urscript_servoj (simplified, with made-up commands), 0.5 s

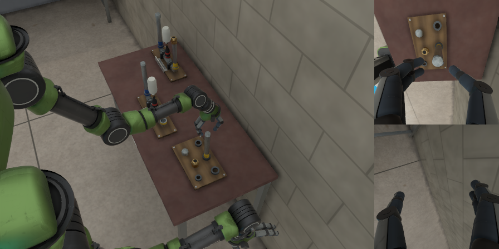R joints 0 8 92 0 -106 9, 581 -236 1008, 55 -11 -83, 82 -13 56, 126, tips 0 -75 146, 12 74 147, -12 74 147. L joints 7 25 63 13 -53 158, 672 276 976, -5 1 -100, 98 -18 -5, 49, tips 0 33 145, 12 -33 147, -12 -32 147. Torso joints 831. Base. Camera 214 -511 2129, 26 58 -78, 90 -43 -1
right: servoj([0.0039, 0.1445, 1.6087, 0.0005, -1.8586, 0.1614])
right: rq_move(0)
right: set_thumb([0.000, -0.075, 0.146])
right: set_index([0.012, 0.074, 0.147])
right: set_middle([-0.012, 0.074, 0.147])
left: servoj([0.1218, 0.4402, 1.1031, 0.2252, -0.9267, 2.7652])
left: rq_move(157)
left: set_thumb([0.000, 0.033, 0.145])
left: set_index([0.012, -0.033, 0.147])
left: set_middle([-0.012, -0.032, 0.147])
set_torso([0.831])
set_base([0.000, 0.000, 0.0000])

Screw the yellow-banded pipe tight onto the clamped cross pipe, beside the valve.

right: servoj([0.0035, 0.1452, 1.6078, 0.0004, -1.8584, 0.1617])
left: servoj([0.1245, 0.4884, 0.8465, 0.2672, -0.7127, 2.7026])
left: rq_move(166)
left: set_thumb([0.000, 0.032, 0.145])
left: set_index([0.012, -0.030, 0.146])
left: set_middle([-0.012, -0.031, 0.146])
set_base([0.000, 0.000, -0.0001])
